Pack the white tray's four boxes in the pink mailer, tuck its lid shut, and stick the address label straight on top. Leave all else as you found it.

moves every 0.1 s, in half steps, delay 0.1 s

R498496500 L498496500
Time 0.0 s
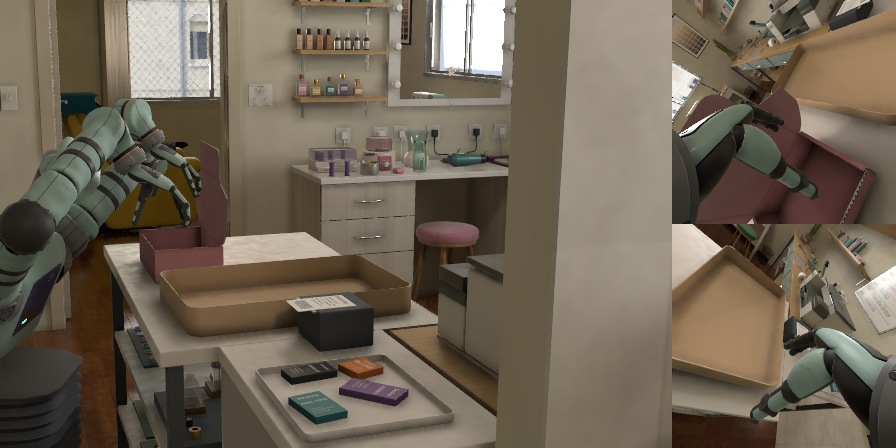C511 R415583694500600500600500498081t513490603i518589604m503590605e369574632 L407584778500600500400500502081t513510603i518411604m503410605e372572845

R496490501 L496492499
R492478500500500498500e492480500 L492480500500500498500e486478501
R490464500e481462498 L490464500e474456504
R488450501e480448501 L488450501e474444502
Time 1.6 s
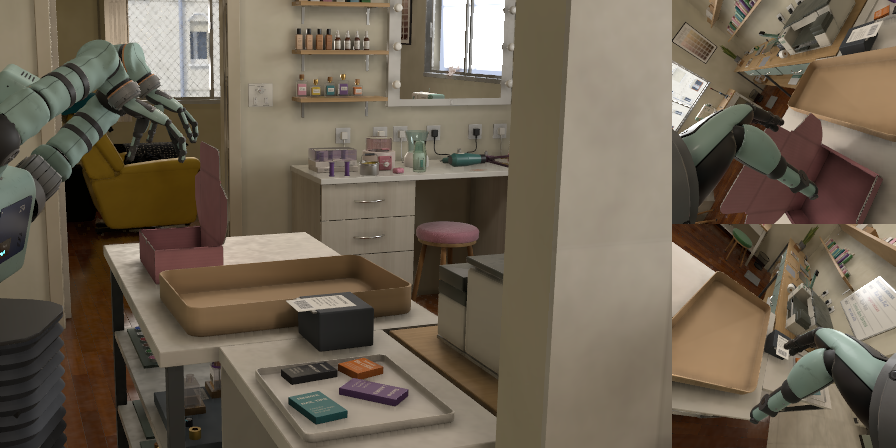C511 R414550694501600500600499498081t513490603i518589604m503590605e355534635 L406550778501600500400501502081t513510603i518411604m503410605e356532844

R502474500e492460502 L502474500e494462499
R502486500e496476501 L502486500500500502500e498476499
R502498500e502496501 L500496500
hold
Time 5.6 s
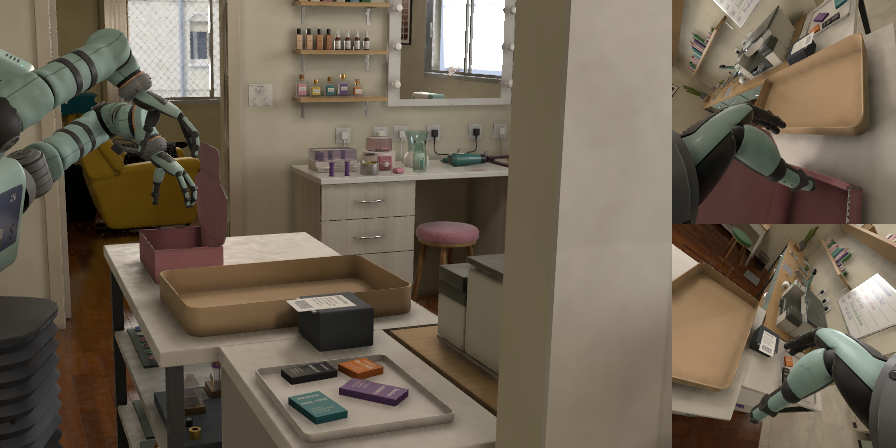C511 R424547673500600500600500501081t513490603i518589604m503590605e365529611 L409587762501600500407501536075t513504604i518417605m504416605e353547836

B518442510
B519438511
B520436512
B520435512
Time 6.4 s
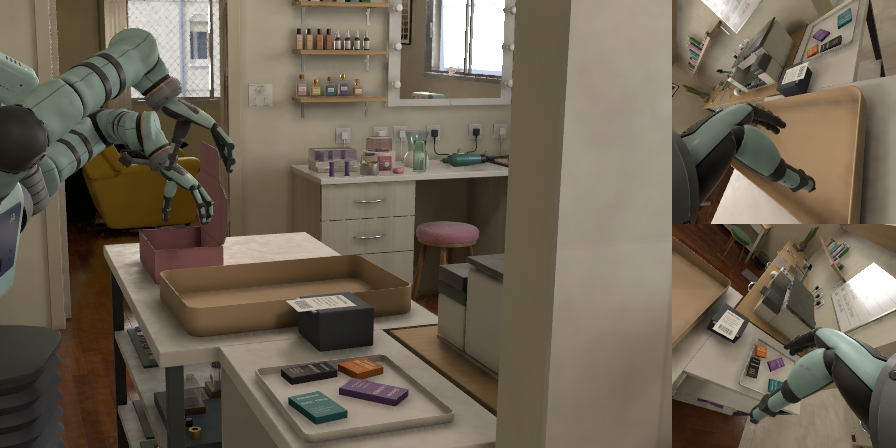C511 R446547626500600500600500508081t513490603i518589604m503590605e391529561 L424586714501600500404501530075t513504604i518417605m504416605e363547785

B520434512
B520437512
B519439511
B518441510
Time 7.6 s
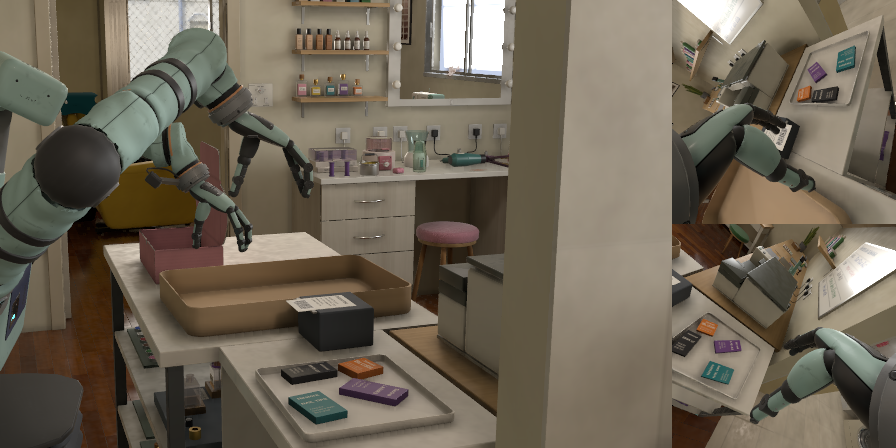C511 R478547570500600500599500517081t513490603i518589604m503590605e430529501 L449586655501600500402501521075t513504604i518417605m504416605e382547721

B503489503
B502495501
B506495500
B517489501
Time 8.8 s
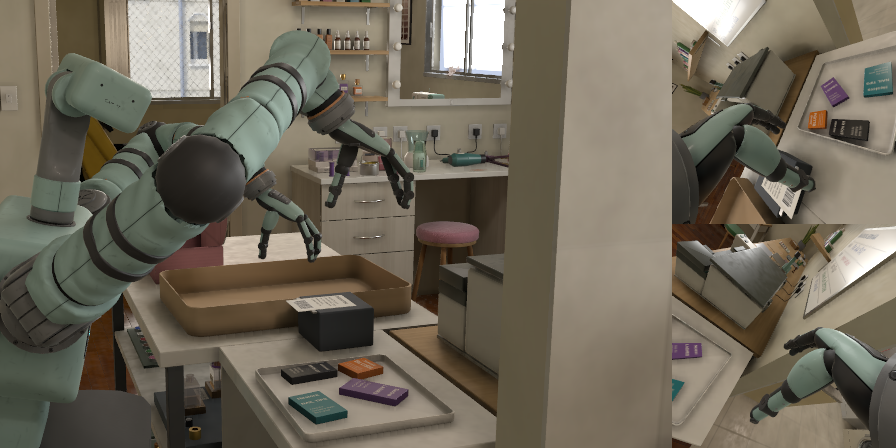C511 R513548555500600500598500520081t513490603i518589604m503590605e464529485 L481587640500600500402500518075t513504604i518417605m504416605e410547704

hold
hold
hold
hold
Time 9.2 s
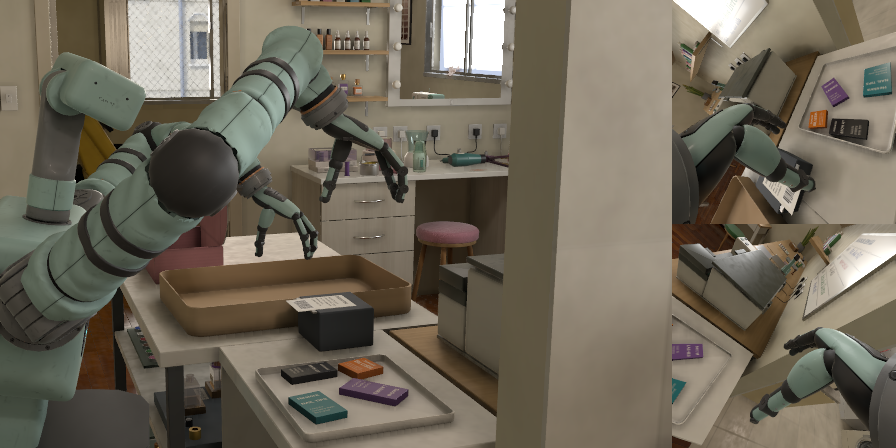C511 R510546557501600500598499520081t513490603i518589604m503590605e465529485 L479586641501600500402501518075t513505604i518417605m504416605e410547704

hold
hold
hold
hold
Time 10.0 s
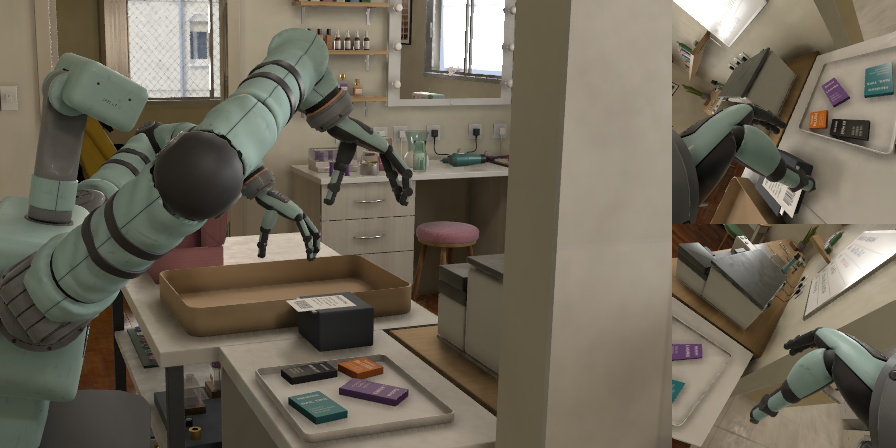C511 R511547557500600501598500520081t513490603i518589604m503590605e465529485 L480587641501600500402501518075t513505604i518417605m504416605e411547704

R491510531523500511500e509510502
R488514542533502517500e511512502
R484514553541504523500e516520500
R480512562549508531500e519524502
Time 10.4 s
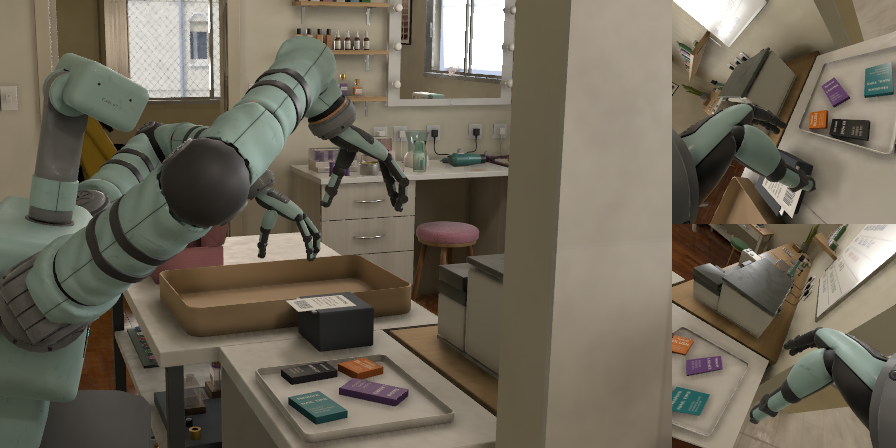C511 R510550564491598517598505520081t513490603i518589604m503590605e467531485 L480587641501600500402501518075t513505604i518417605m504416605e411547704

R474506570559510541500e520532499
R469496575568514551500e524540498
R469482575573520565500e524542498
R472464571579524580500e522542497
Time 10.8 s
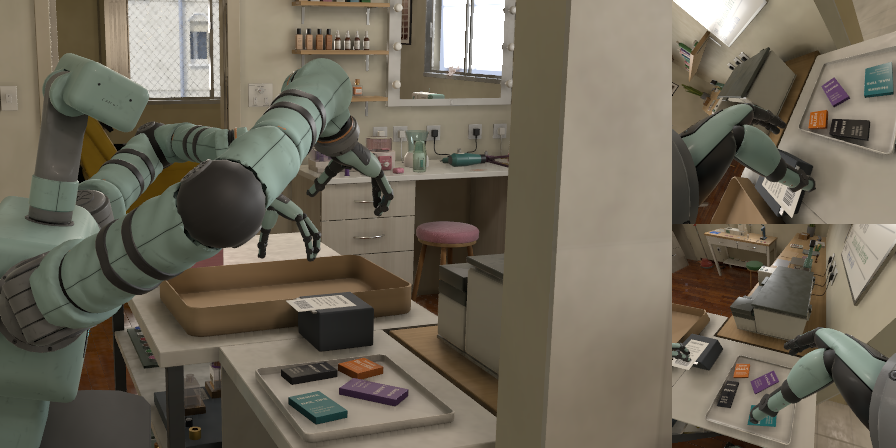C511 R504551581467575557595527518081t513490603i518589604m503590605e471538485 L480587641501600500402501518075t513505604i518417605m504416605e411547704

R480448560582528593500e523552494
R494430545586530609500e521554493
R514416523588530625500e519556493
R535410500589528637500e516558490
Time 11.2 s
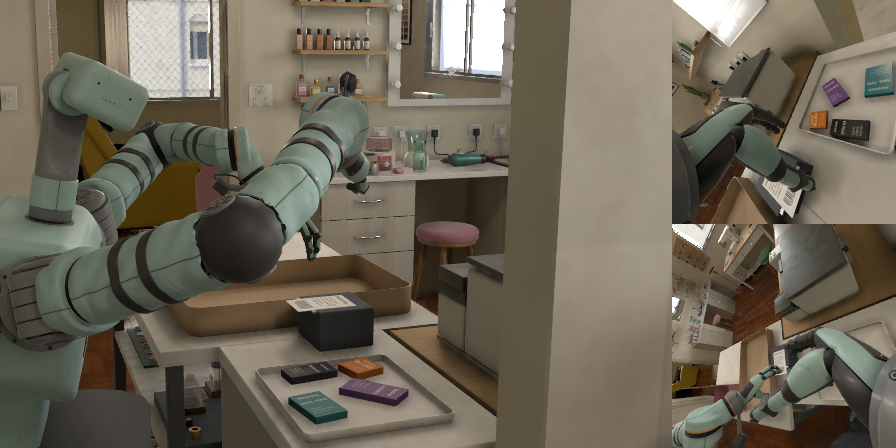C511 R500538596457499590564570532081t513490603i518589604m503590605e476547485 L480587641501600500402501518075t513505604i518417605m504416605e411547704

R552414477588522643500e512554489
R565428455586518644500
R573454443581516641500
R571484437579514639500
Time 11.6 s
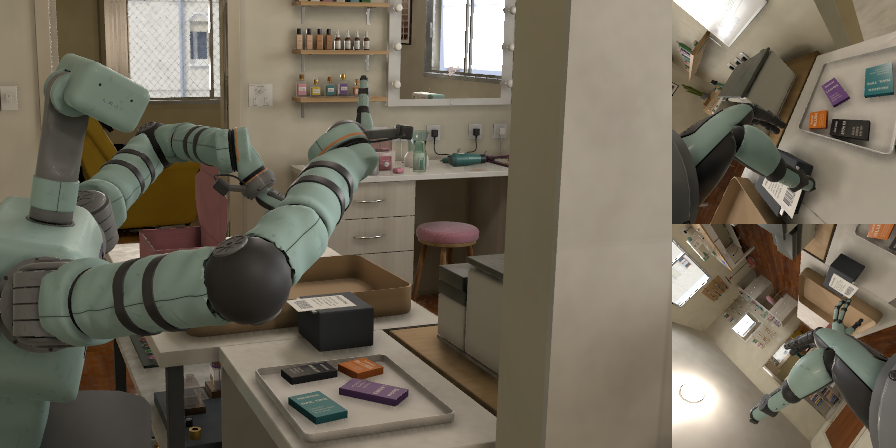C511 R513517592520427565492565576081t513490603i518589604m503590605e477557482 L480587641501600500402501518075t513504604i518417605m504416605e411547704

R565520437574514636500
R558554441567514632500
R545586446560516629500e500536492
R528610452553518625500e501538494
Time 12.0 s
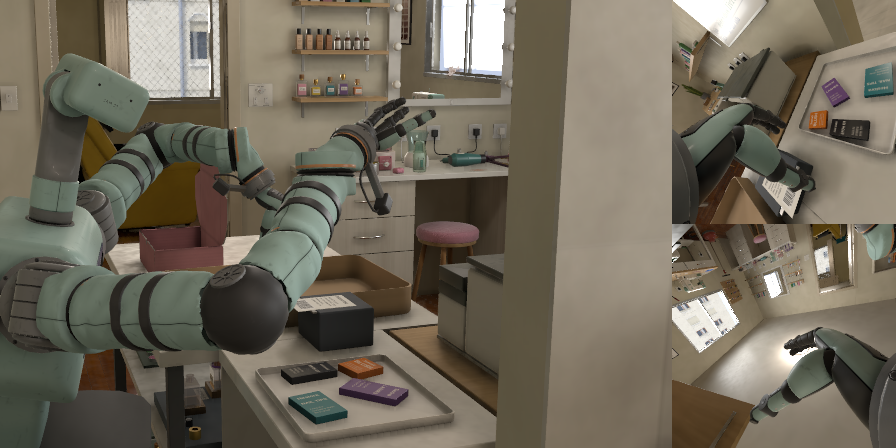C511 R530522577590464524470489595081t513490603i518589604m503590605e477564479 L480586641501600500402501518075t513504604i518417605m504416605e411547704

R508626457545522619500e498532492
R489634462538524614500e499530494
R469630464530526606500e496526491
R455624466522528598500e496526493
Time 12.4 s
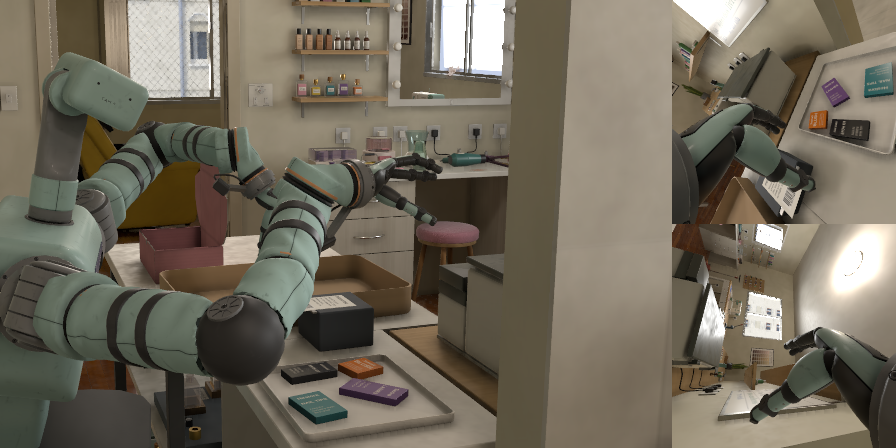C511 R534552567588546510517447583081t513490603i518589604m503590605e476571476 L480587641501600500402501518075t513504604i518417605m504416605e411547704

R447612468513528587500e500528498
R441598469506526577500e500528498
R441582469504524567500e498526499
R444564472500520558500e498520499
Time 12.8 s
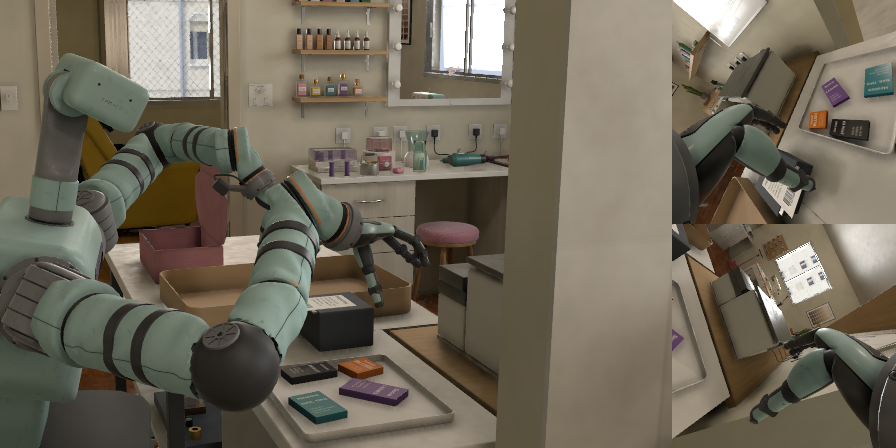C511 R521579559543590505564465569081t513490603i518589604m503590605e475577474 L480587641501600500402501518075t513505604i518417605m504416605e411547704

R449552475497518548500e498516500
R458538479497514538500e498514500
R467528483496510528500e500514502
R477518489496508517500e503510503
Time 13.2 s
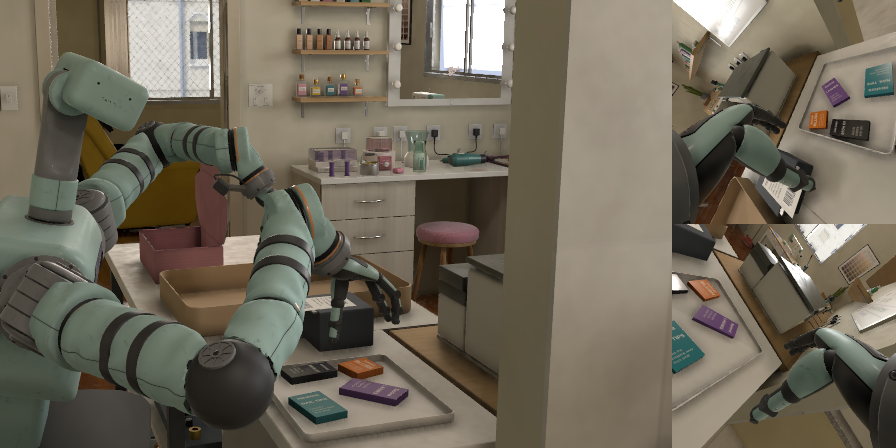C511 R510592554509600502581492559081t513490603i518589604m503590605e474581473 L480586641501600500402501518075t513505604i518417605m504416605e411547704

R486508493498504511500e500504502
Re500500502
R496498499
hold
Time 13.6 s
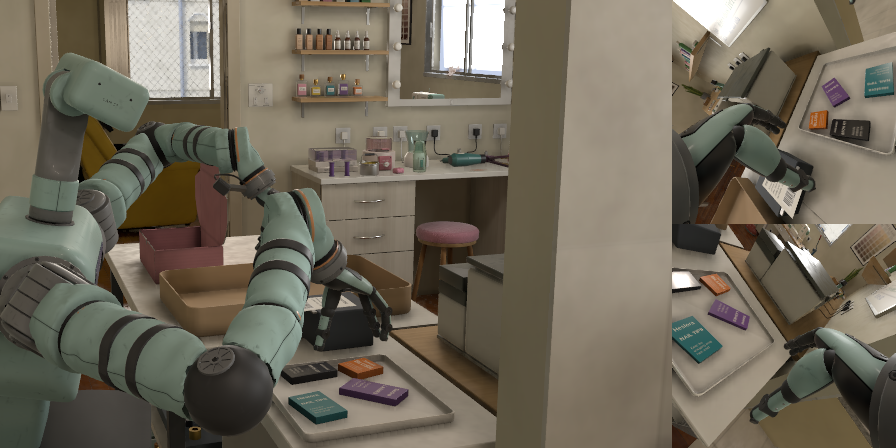C511 R506595552500600500583500556081t513490603i518589604m503590605e473583473 L480587641501600500402501518075t513504604i518417605m504416605e411547704

hold
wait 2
R498494499
R496494499
hold
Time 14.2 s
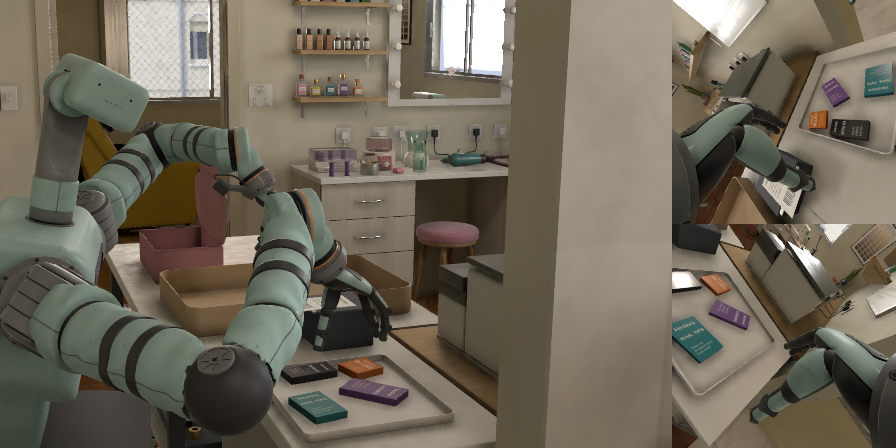C511 R506595552500600500583500556081t513490603i518589604m503590605e473582473 L480587641501600500402501518075t513505604i518417605m504416605e411547704

hold
hold
R504508524500492500500t500505501i500495501m500494500 L502506491500510500500t500494500i500505500m500506500
R510520551500482500500t500511501i500489501m500489500 L504516485500520500500t500489500i500511500m500511500
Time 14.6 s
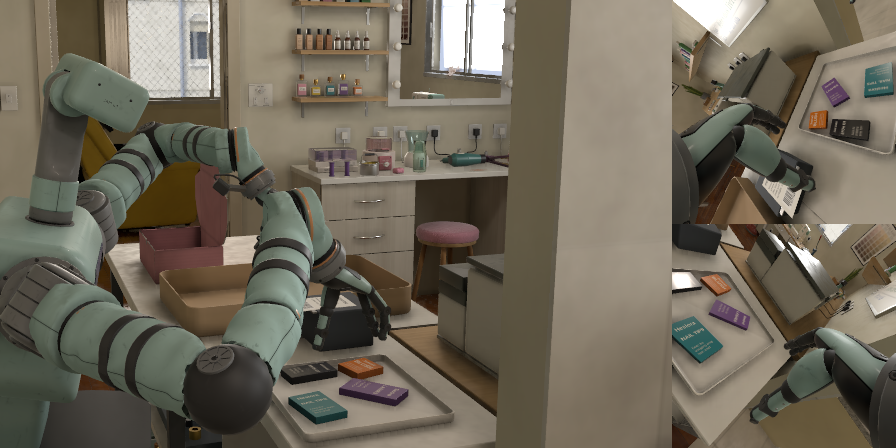C511 R506595553500600500583500556081t513490603i518589604m503590605e473582473 L480587640501600500402501519075t513504604i518417605m504417605e411547704

R516530574500476500500t500505501i500497501m500497500 L509528479500528500500t500495501i500502500m500501500
R518536590500470498500t500510502i500494501m500496500e536556582 L514536472500536500500t500499500i500500499m500501500
R517538597500468498500t500503500i500496500m500496500e532560591 L516542463500546500500t500497500i500503500m500504500
R517540597501468498500i500497499 L516548457498554499500t500494500m500504500
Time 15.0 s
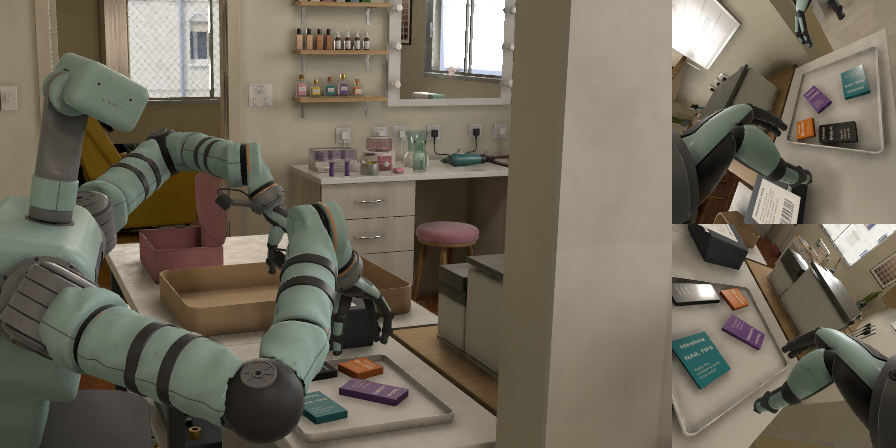C511 R510603570499600500569501572069t513500605i518580606m503582605e481591486 L483594635500600500410500543063t513498605i518423605m504422605e415551704

R519540594501468498500t500500499i500499499 L518554455498558499500t500501500i500503500m500501500
R518538590501470498500t500503500i500499500m500497500 L517554453500558500500t500501500m500501500
R514540573503478497500t500512501i500492501m500495500 L516548457500552500500t500493500i500505500m500504500
R509544553503486497500t500499500i500500499m500499500 L514542464500542498500t500500499i500501500m500502500
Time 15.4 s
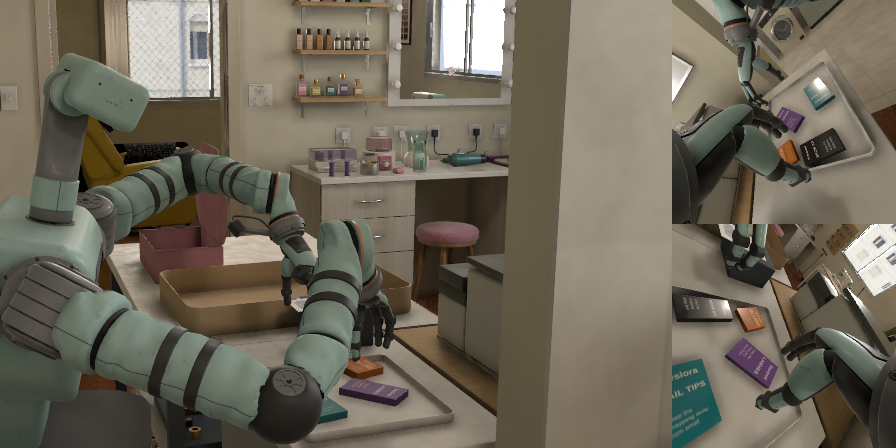C511 R515612591500600499551501586062t513503605i518577606m504577605e485600506 L487606625500600500436500577057t513496605i518427605m504426605e427560702

R505542538i500502499m500502500 L511542469500532498500t500499500i500502500m500501500
R504534526t500494499 L508546473500520498500i500498500
R501520512i500502500 L505544478500510500500
L504538483
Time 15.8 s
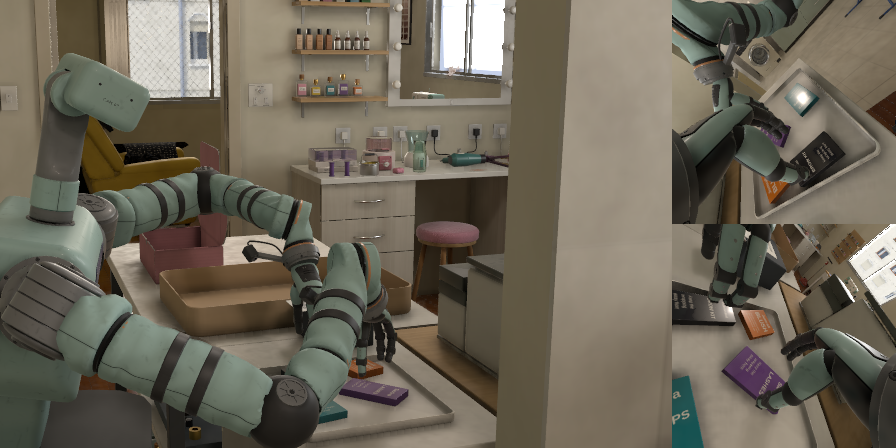C511 R517621599500600500547500588063t513502605i518577605m504578605e484606514 L490617619500600500454501589053t513493605i518429605m504428605e435568698

R498498499500500500500 L502522489
hold
hold
hold
R500510498e493516504 L499516502500498498500
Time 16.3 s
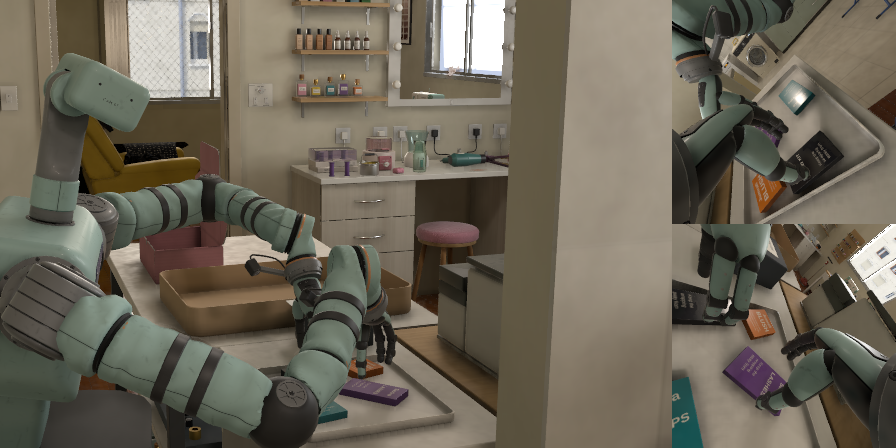C511 R516622599500600500548500588064t513501605i518578605m504578605e484607515 L491621617500600500455500589053t513493605i518428605m504428605e438572697

R500526498 L497534505
R498530499 L497532503
R498530499 L498520500
R497530497 L498514499
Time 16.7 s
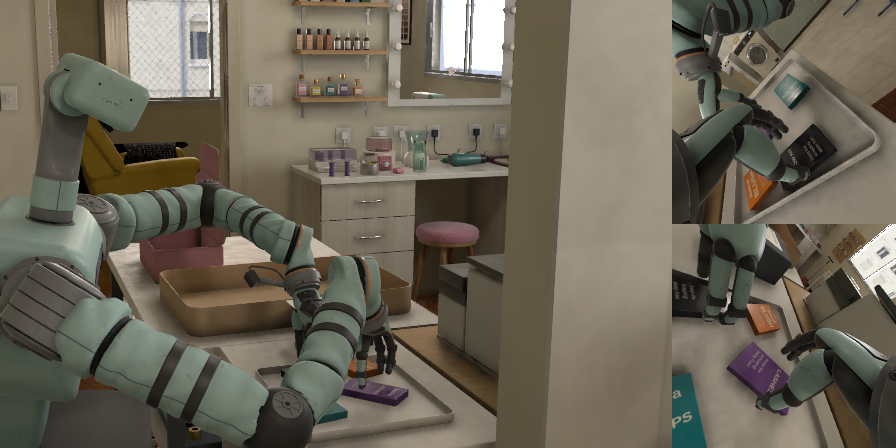C511 R517627599500600500548500588064t513501605i518578605m504578605e482610515 L491627618501600499454501589053t513493605i518428605m504428605e437575697

R497524497 L498512499
R498512499502500500500 L498508499500498500500
Rt500503500i500496500m500497500
Rt500505500i500494500m500495500 L500500498t500501499
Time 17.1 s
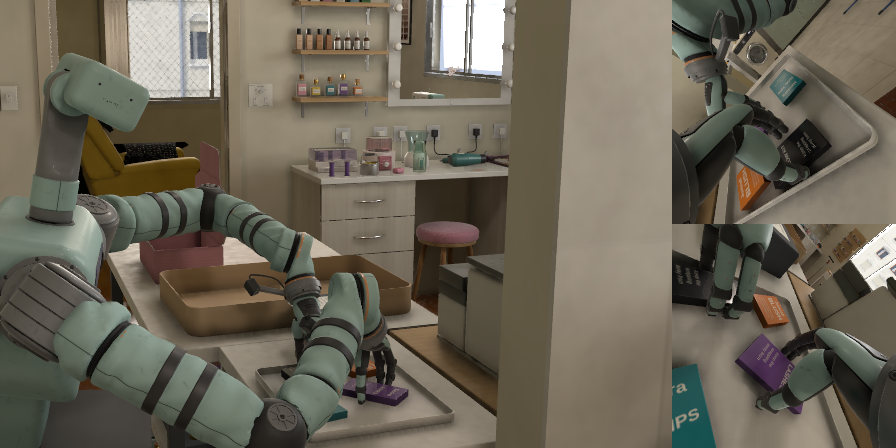C511 R517632599500600501547499588064t513501605i518578605m504578605e480614514 L491630618501600499453501589052t513493605i518428605m504428605e437577697

Ri500494500 L501504496
Rt500505500i500494500m500495500 L501506496
Rt500505500i500494500m500495500 L501506496
Rt500505500i500494500m500495500 L499504496
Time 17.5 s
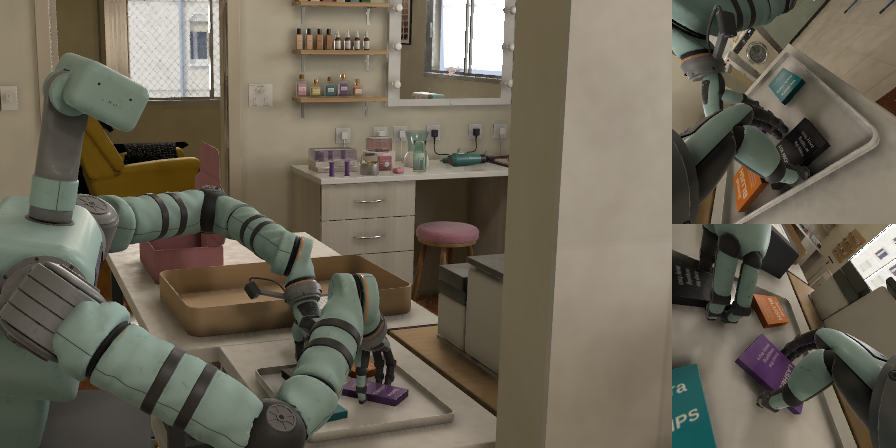C511 R517632599500600501547499588056t513504604i518571605m504574605e480614514 L491632617501600499453501588053t513493604i518428605m504428605e438578697

Rt500505500i500495500m500495500 Lt500496500i500503500m500502500
Rt500506500i500495500m500495500 Lt500494500i500505500m500505500
Rt500501500i500501500m500495500
Ri500501500m500495500 Lt500494500i500505500m500505500
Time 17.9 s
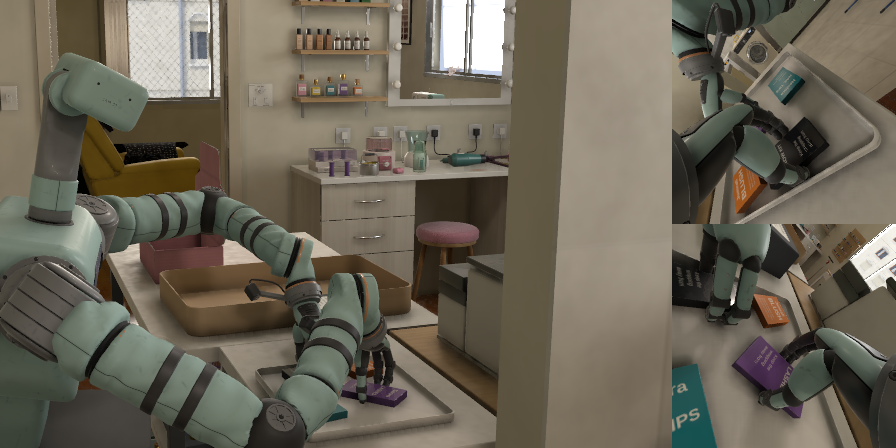C511 R516632599500600501548499588048t513506604i518566605m504568605e480614514 L491632617501600499453501588051t513493604i518430605m503430605e438578696

Rm500498500 Lt500494500i500505500m500505500
Rt500509500i500494500 Li500505500m500505500
Rt501517499i500490499m500497499 Lt500500501i500505500m500499500
Rt501523498i500487498m500494499 Li500505500m500499500
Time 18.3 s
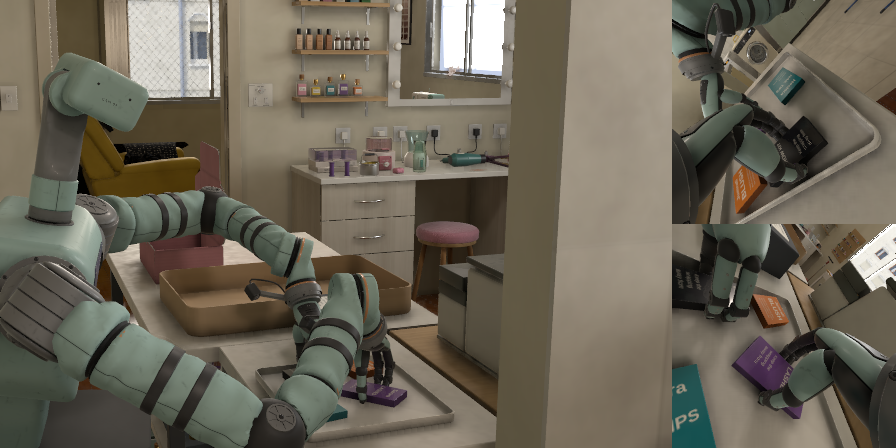C511 R516632599501600501547499588047t513506604i518565605m504566605e480614514 L491632617501600499453501588043t513490604i518434605m503435605e438578696

L498502500i500505500
Rt501521497i499487498m500493499 Lt500492499m500503499
Rt501521497 Lt501485498i500508499m500506499
Lt501478496i500512497m500507498
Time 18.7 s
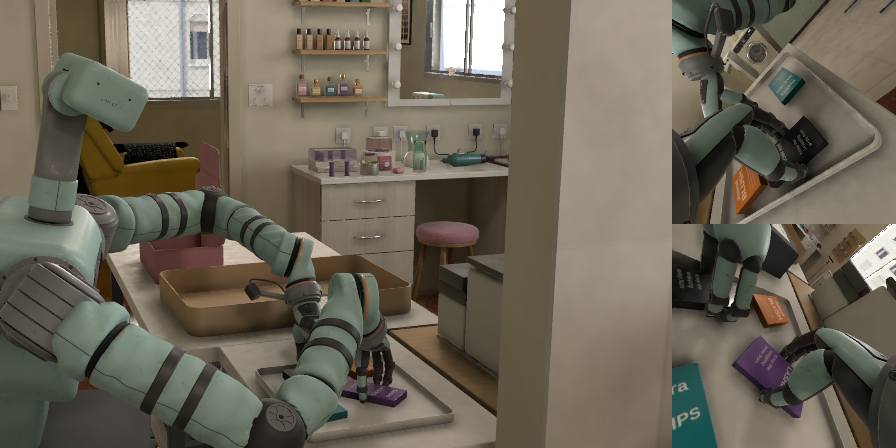C511 R516632599500600501548499588044t513508605i518565605m504565605e481614514 L491632617501600499453501588041t513489605i518435606m503435605e438578696

R500496500 Lt501480496m500506499
R500478500 Lt501479496i499514497m500508499
R498454500
R498434499
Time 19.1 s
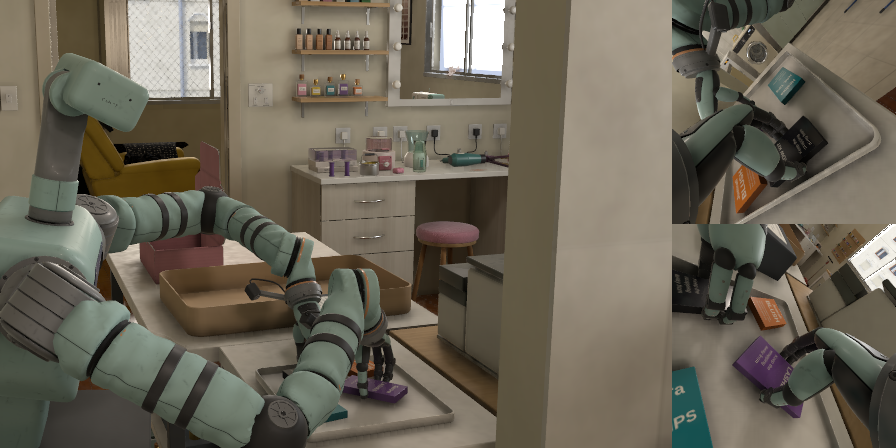C511 R517629599500600501548499588044t513508605i517565605m504565605e481613514 L491632617501600500453501588040t513488604i518436605m503436605e438578696

R498426492 L498498499
R493430465500502500500 L498480500
R490438434e505472452 L498456500
R489450414e495480435 L497436497
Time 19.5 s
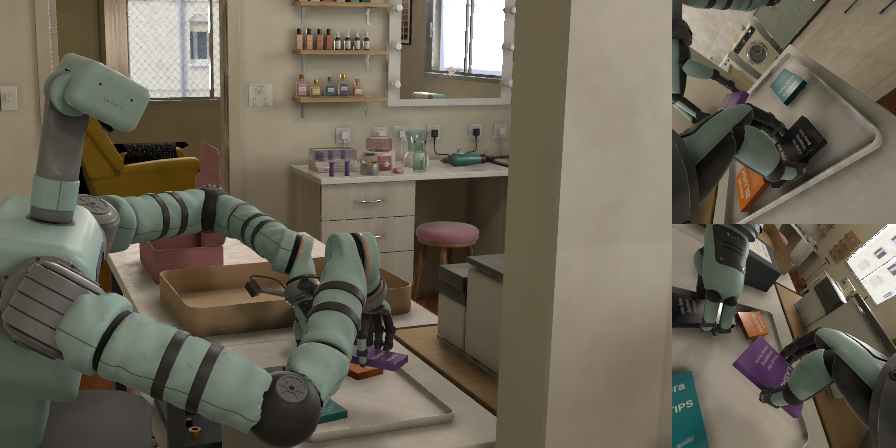C511 R516614594501600501548499588044t513508605i517565605m503565605e485604511 L491629618501600499453501588040t513488604i517436605m503436605e438577697

R488460406498502500500e488480425 L498426500500498500500
R487464402e483478422 L499426523500488500500
R488466406499502502500e477478423 L503430547500476500500
R489466412e475478430 L505438565500466500500
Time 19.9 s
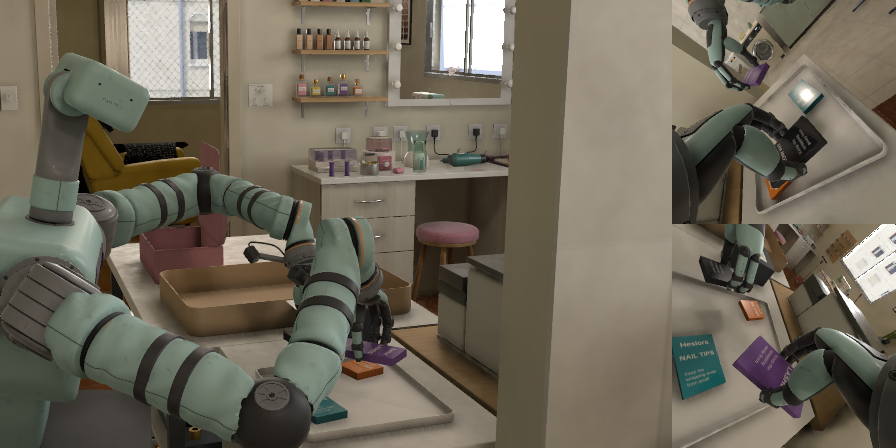C511 R514606573501600501549499587044t513508605i517565605m503565605e482599495 L491614621501600499447501585040t513488604i517436605m503436605e435569698

R488468418e472480437 L506446575500460500500
R490476434 L506454568500462502500
R493482454499502502500 L505462556500468502500
R496490476 L505472544500476500500
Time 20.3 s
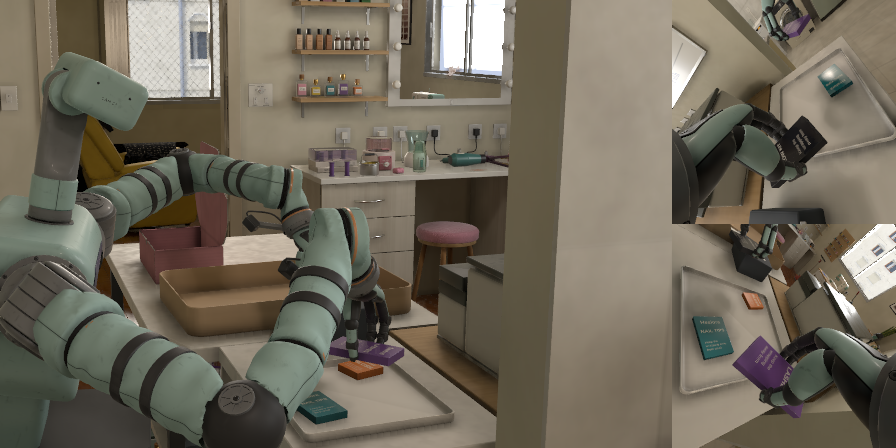C511 R512600558501600501550499587044t513508605i517565605m503565605e476595481 L493603636500600499426501567040t513488604i517436605m503436605e424560703

R500496492 L501480531500484500500
L500488516502492500500
L499494504
hold
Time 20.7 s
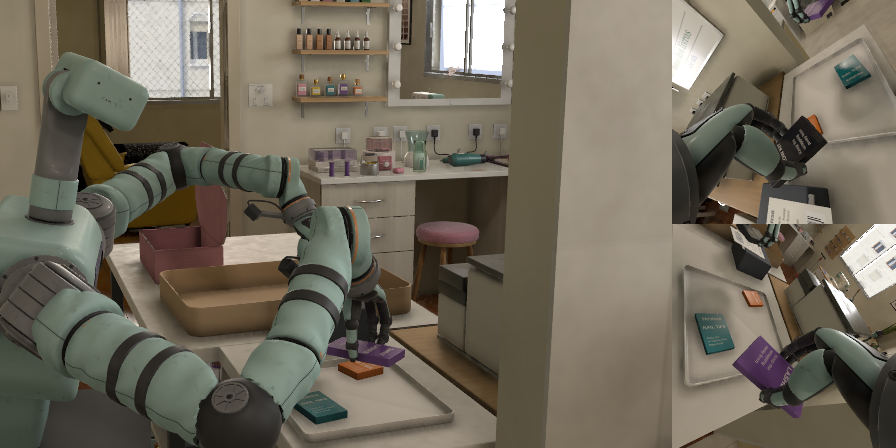C511 R512600556500600500551500586044t513508605i517565605m503565605e475594478 L494600642501600500419501559040t513488604i517436605m503436605e419558705

hold
hold
hold
B493505500
B482515501
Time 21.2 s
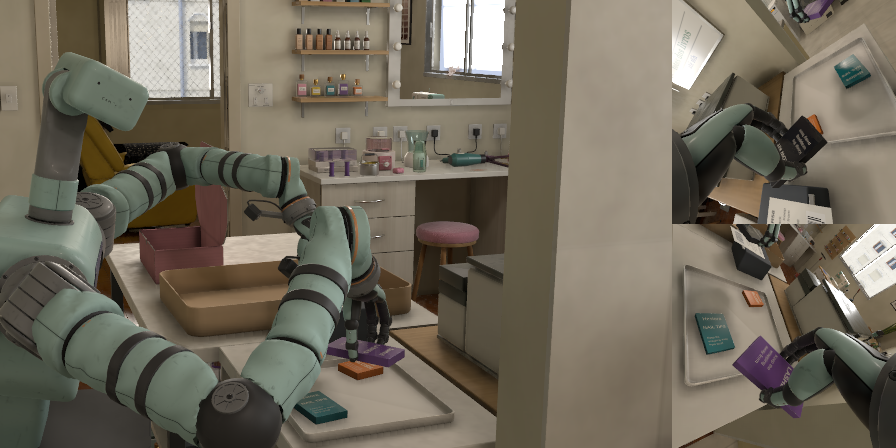C511 R512600556500600500551500586044t513508605i517565605m503565605e475593478 L494600642501600500419501559040t513488604i517436605m503436605e420558704

R488492503500500498500 B471524502
B463529503
B460532503
B462530503
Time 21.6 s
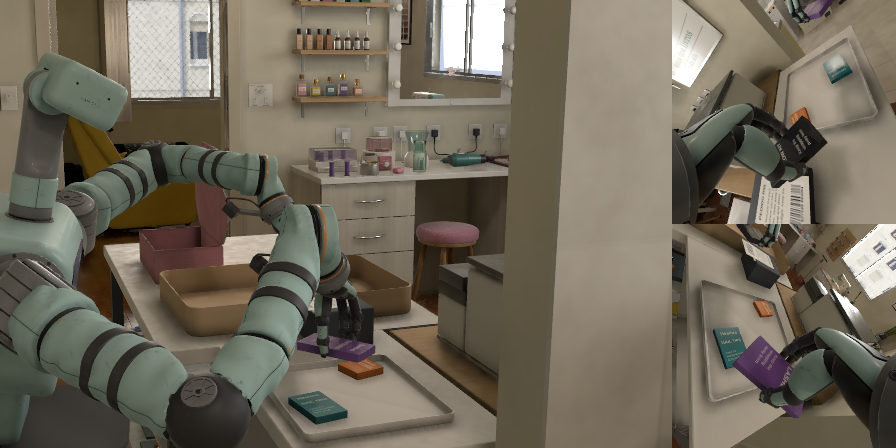C511 R498600563500600500550500587044t513508605i517565605m503565605e462593485 L480600649501600500419501559040t513488604i517436605m503436605e405557712

B469524502
B480516501
B492507501
R507502494 B498505501
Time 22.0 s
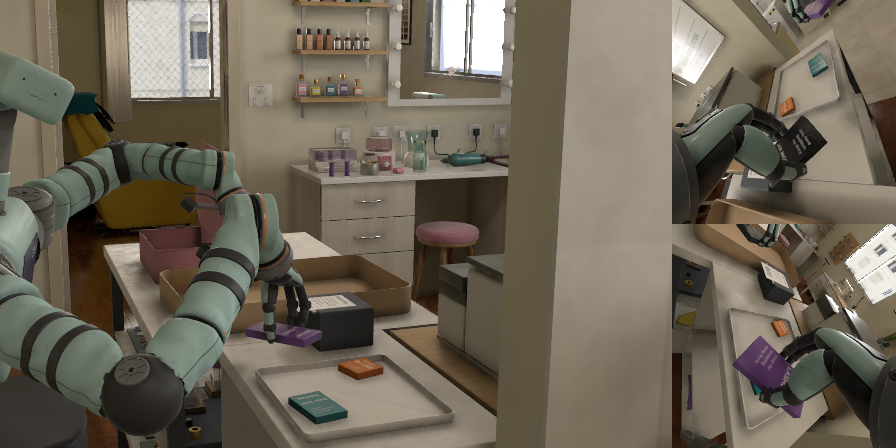C511 R482599573501600500550500587044t513508605i517565605m503565605e448594494 L463599658501600499419501558040t513488604i517436605m503436605e390558719

B499509501
B498515501
B497521502
B495527503
